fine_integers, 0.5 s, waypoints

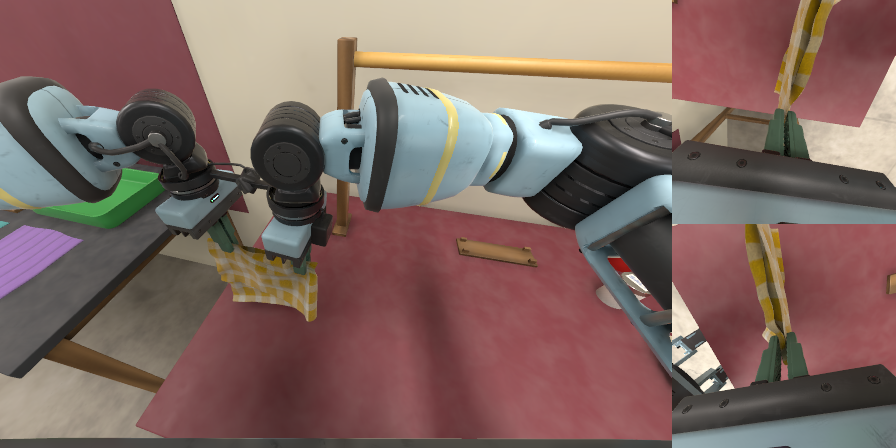R 417 58 1002, 1 6 -100, 96 -27 -1, 9. L 460 196 1003, -2 -5 -100, -96 29 1, 3. Base. Head 0 45. Camera 194 0 1316, 71 0 -70, 0 -100 0
41688,5760,100190,-24743,-18688,-606,907,45961,19642,100309,18480,-24770,440,328,0,0,0,14,7816

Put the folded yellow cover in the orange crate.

41950,3145,102008,-24273,-19289,-583,435,45486,17172,102125,19153,-24241,466,0,-2,-22,-1,14,7819
